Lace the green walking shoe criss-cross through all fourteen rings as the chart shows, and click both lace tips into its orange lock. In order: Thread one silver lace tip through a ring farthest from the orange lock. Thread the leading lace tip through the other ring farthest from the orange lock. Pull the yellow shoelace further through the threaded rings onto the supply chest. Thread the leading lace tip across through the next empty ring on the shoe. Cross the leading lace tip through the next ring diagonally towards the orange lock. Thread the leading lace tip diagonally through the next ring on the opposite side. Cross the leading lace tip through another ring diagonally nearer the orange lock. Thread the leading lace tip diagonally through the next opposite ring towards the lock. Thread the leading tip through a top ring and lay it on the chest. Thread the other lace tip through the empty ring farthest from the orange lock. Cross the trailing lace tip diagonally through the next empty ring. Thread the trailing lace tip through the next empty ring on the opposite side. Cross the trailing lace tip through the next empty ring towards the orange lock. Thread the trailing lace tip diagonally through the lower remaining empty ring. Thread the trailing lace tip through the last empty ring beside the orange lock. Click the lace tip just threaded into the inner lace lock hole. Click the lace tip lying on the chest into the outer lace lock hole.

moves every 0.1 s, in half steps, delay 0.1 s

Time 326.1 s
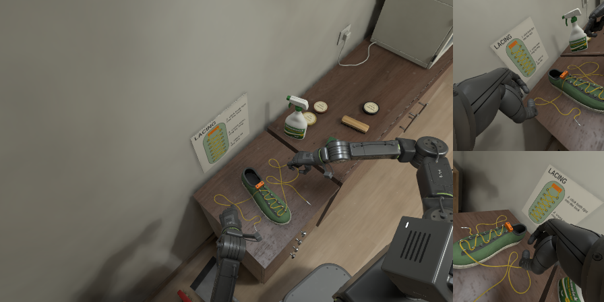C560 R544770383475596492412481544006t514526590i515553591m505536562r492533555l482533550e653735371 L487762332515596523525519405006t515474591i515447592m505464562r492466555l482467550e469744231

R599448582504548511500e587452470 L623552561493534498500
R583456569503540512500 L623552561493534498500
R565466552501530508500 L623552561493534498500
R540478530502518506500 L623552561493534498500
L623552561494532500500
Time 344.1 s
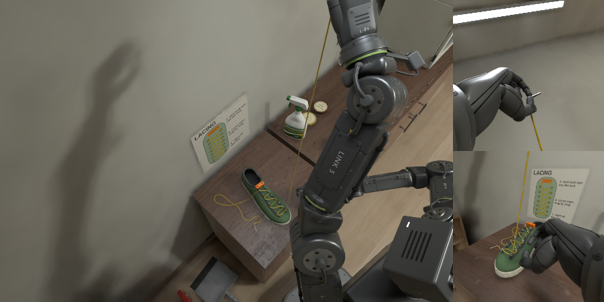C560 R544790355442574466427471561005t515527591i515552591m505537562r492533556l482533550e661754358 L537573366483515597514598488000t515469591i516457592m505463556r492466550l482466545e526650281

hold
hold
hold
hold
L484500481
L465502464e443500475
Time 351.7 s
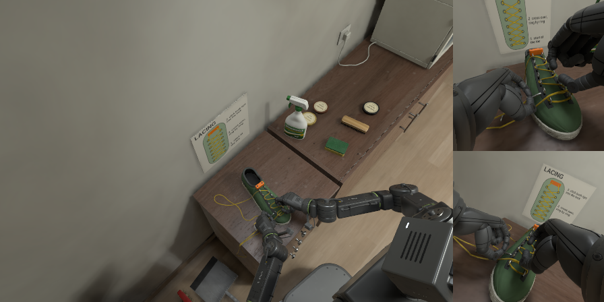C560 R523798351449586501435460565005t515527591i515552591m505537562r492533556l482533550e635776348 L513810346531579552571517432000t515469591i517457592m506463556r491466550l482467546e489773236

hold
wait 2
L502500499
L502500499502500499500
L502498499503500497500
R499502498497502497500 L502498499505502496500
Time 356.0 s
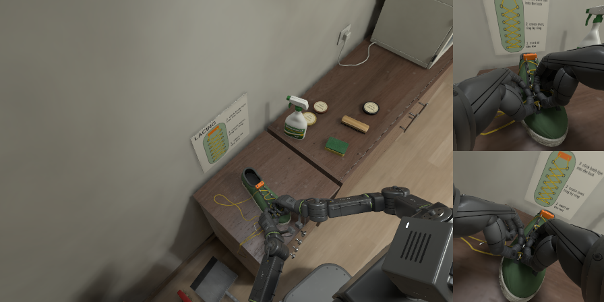C560 R520807351458590492437477574000t514532591i516544592m505536562r492533556l482533550e628777346 L517808349538573557570518431000t515468591i516457592m506463558r491466551l482467546e491774237

Rt501503498i501496498 Lt500505500i498492500r500501503l500501503
Ri501497498m500500497r500500498l500500498 Li499495500l500500501
Rr500501498l500500498 Ll500500501
Rt500503499m500500498 Lr500499501
L501498497
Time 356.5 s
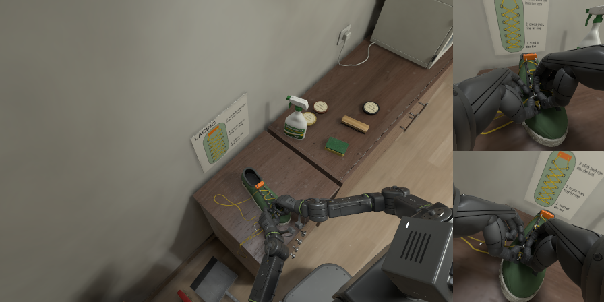C560 R520807351458590492437477574000t515532590i516544592m505537558r492534552l482533547e628777346 L517808349538573557570518431004t515473590i515448591m506463562r492467554l482467549e491774237

R503498501504500494500 L497490493
R503496501508498488500 L492482486501500497500r500500501
R503492501514496480500e476486520 L489480483506500493500
R503492501518494474500e468482523 L490482485508500488500
R503490503521496470500e462482523 L490486487509500486500
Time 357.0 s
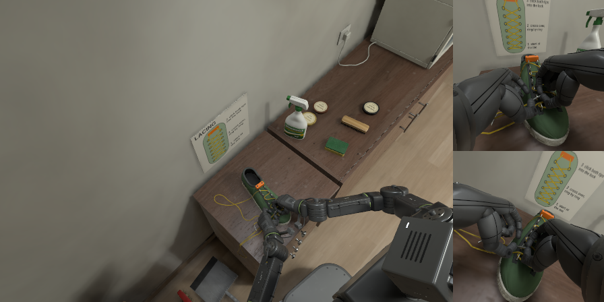C560 R520807351463593495435478573000t514532591i516544592m505537557r492534551l482533546e627777348 L516806347538572558571517431005t514474591i515448591m506463562r492466555l482467550e490773235

R503490503520496469500 L491488488509500486500
R503488503519496467500 L492490490511500485500
R501488502517496466500 L492488490511500485500
R502486506514498471500 L492490490512500487500
R503486507510498477500 L494490491510500487500
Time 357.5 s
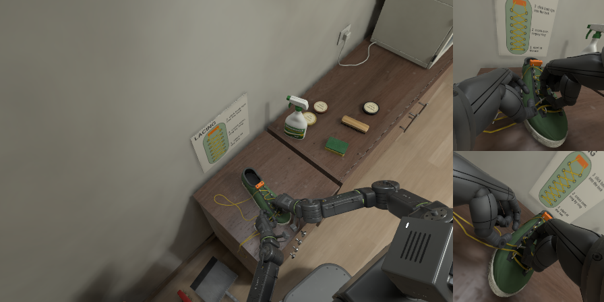C560 R521805353486599508428484568000t514532591i516544592m505537557r492534551l482533546e617773352 L514803345546562563572514432005t515474591i515448591m506463562r492466556l482467550e490772230

R505490507
hold
R503496501501500497500
R503498501502500499500
hold
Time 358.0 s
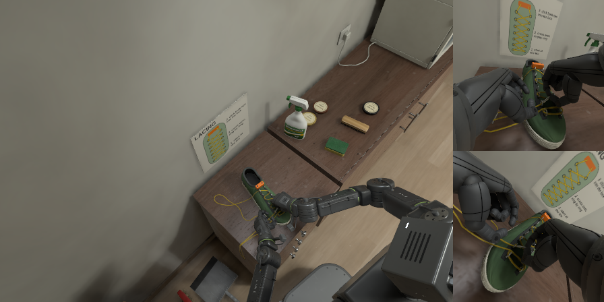C560 R521803354494599511427488567000t514532591i516544592m505537557r492534551l482533546e615772353 L513802345549558565573513433005t515474591i515448591m506463562r492466556l482467550e490772228

hold
hold
R499494496498500501500e488464535 L502490499
R503492501497502499500e484432562 L502480499
R509492507497504497500e485430562 L503470501500500506500
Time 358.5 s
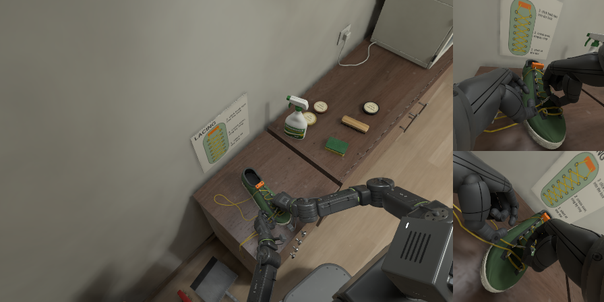C560 R521803354494599511426488567000t514532591i516544592m505537557r492534551l482533546e613768357 L513801345549558565573513433005t515474591i515448591m506463562r492466556l482467550e490772228

R514492514e495452543 L503468503501500513500
R516490513r500500499e507474523 L504472505501500519500
R516488513498502501500 L505480507501500523500
R514488509492504507500 L506486509501500525500
R512490508484508515500 L506492510499500526500
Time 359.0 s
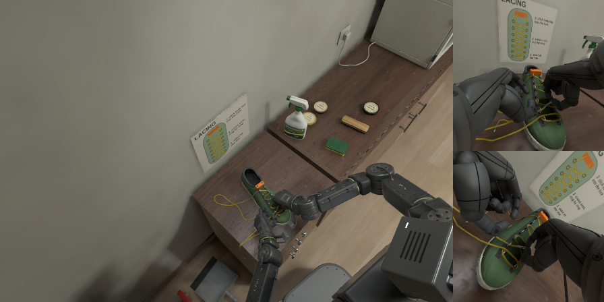C560 R523801356495599510428490568000t514532591i516544592m505537557r492534551l482533546e615761363 L513797346543563565571521433005t515474591i515448591m506463562r492466556l482467550e489771230

R511492506478512520500 L506492510499500526500
R509492507475512523500 L506494510500500528500e499502520
R511492506475514525500 L506494510502502527500e498502518
R509490507474514527500 L504492509502502527500
R511492506474514527500 L504494509501500525500
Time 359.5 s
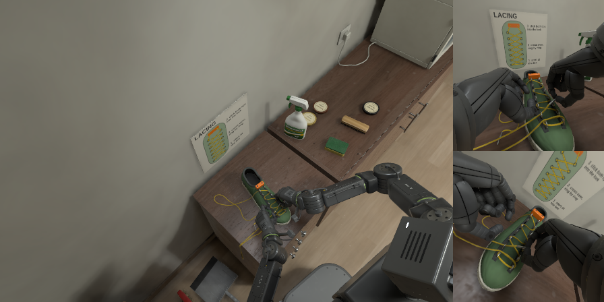C560 R525800357481598496435491575000t514532591i516544592m505537557r492534551l482533546e623763362 L514796348531569566566535433005t515474591i515448591m506463562r492466556l482467550e489772233

R510492505474514527500 L504492509499500526500
R510492505474514527500 L506492510499500526500
R509492505473514525500 L506494509501500525500
R508494503476512522500 L505494507502500521500
R508494503481510518500e526500496 L504496505501500514500
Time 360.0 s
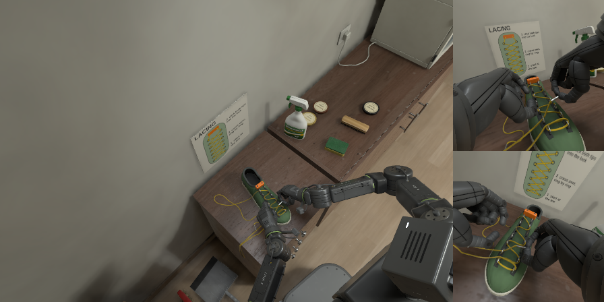C560 R526798358464592483443493582000t514532591i516544592m505537557r492534551l482533546e630765360 L514795350519573566559545433005t515474591i515448591m506463562r492466556l482467550e490773236

L503498501499500509500
R503498501494502507500
R502500499
hold
L502498499
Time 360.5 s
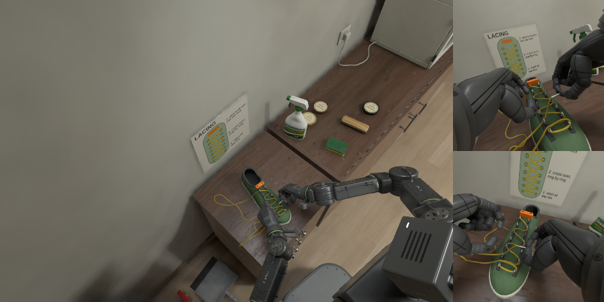C560 R526798358456586477447496585000t514532591i516544592m505537557r492534551l482533546e633765360 L514794351514574566556549433005t515474591i515448591m506463562r492466556l482467550e491774237

hold
hold
hold
L517500504499500503500
L532502511498500505500
L549506520497500508500
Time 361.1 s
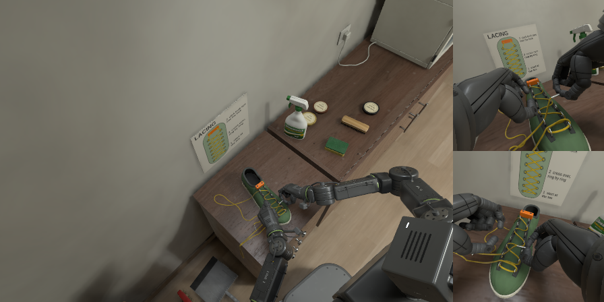C560 R526798358456586476447496585000t514532591i516544592m505537557r492534551l482533546e633765360 L515794351514574566556549433005t515474591i515448591m506463562r492466556l482467550e492775238

L553510526496500506500
L543514526498500505500
L527518524e519512531
L512516515
hold
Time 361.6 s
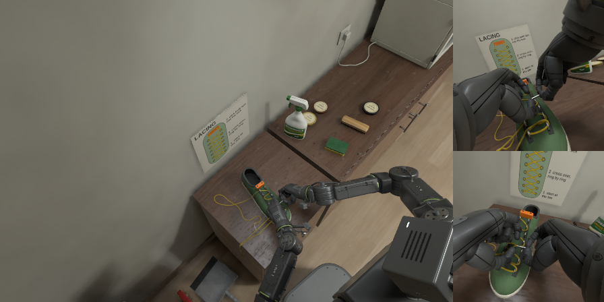C560 R526798358456586476447496585000t514532591i516544592m505537557r492534551l482533546e633765360 L523797356511576564554550432005t515474591i515448591m506463562r492466556l482467550e497778243

L501502502
Lt500497500i500502500
Lt500495500i500505500
hold
Lt500496500i501505500
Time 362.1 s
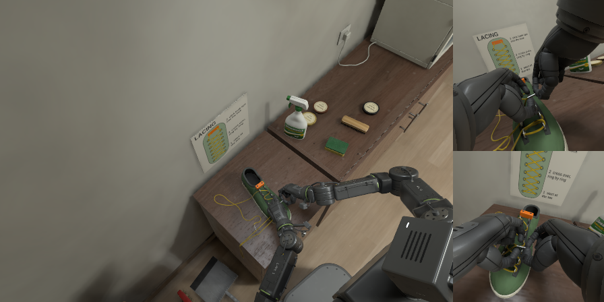C560 R526798358456586476447496585000t514532591i516544592m505537557r492534551l482533546e633765360 L523798357511576564554550432001t515470591i515451592m506463562r492466556l482467550e497778245

Lt500497500i501505500
Lt500502500i501505500
Lt500499499i500502499
Lt501495497i501504497m500500498r500500498l500500498
Rt501502499i500498499 Lm500500497
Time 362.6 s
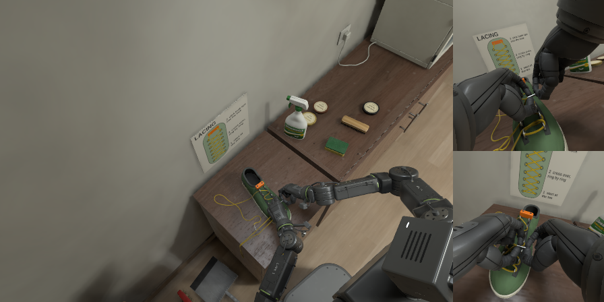C560 R526798358456586476447496585000t514532591i516544592m505537557r492534551l482533546e633765360 L523798357511576564554550432000t514470591i516456592m506463562r492466556l482467550e497778245

Rt500501500i500499500 Lr500500497
Rt500499500i500501500 Lm500500497l501500498
Rt500498500i500502500 Lm500500497r500500498
Rt500497500i500503500 Lr500500498l501499498
Rt500497500i500503500
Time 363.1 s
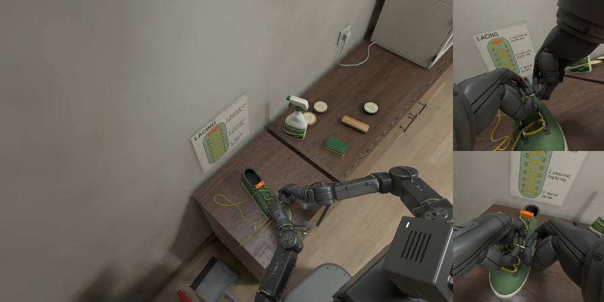C560 R526798358456586476447496585000t514532591i516545592m505537557r492534551l482533546e633765360 L523798357511576564554550432000t515468590i517456591m506463558r492467552l482467547e497778245

Rt500495500i499506500m500500501r500500501l500500501 Lm500500498r500500498l500500498
Rt500497500m500500503r500500502
Rm500500504l500499502
Rr500500502l500499502 Lm500499498r500499499l500499499
R502498499m500500502
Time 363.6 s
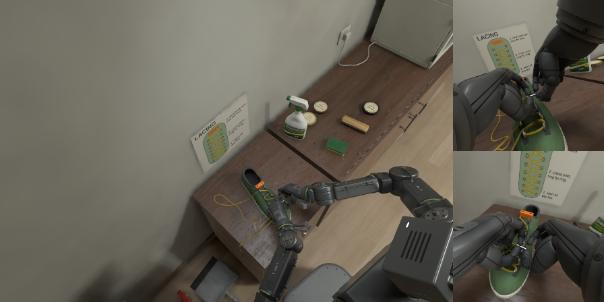C560 R526798358456586476447496585004t514527591i515551592m505536560r492534552l482533547e633765360 L523798357511576564554550432000t515468590i517456591m506463555r492467550l482467545e497778245

R511490506498500501500r500500502l500500502
R520484514496498501500m500500501
R517492517489496504500t501500500r500500502 L499500498496498501500r499499499
R511504517481494507500 L499500496491494506500
R501514514476492509500 L497500497488492507500
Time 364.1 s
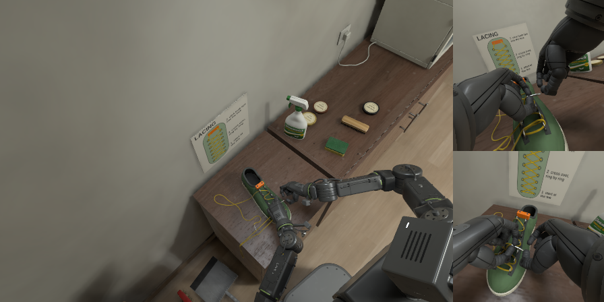C560 R529797360454584471446499584005t515527591i515552592m505536562r492534555l482532550e637762361 L523798357509577563554549432000t515468590i517456591m506462554r491465549l482465544e497778245

R496518512474490510500 L497502497487490510500
R495520510474490510500 L495502498485490510500
R495520510474492510500 L494502496485490510500
R495518510475492508500 L494500496484490508500
R497514510480494508500 L496500495484488508500
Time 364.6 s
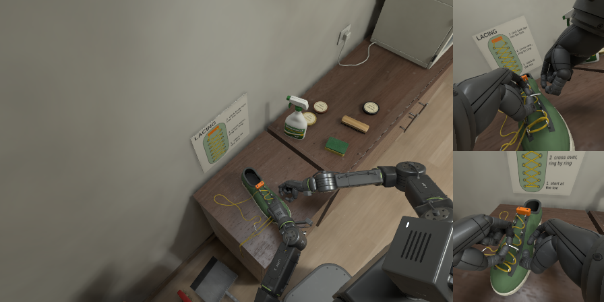C560 R528800362452575455441509580005t515527591i515552592m505536562r492534555l482532550e638761362 L521799356501583556555546431000t515468590i517456591m506462554r491465549l482465544e498779248

R498510507487496505500 L496502495484488508500
L496502495485488510500
L497502497485490510500
L495502498485490510500
L495502498485490510500
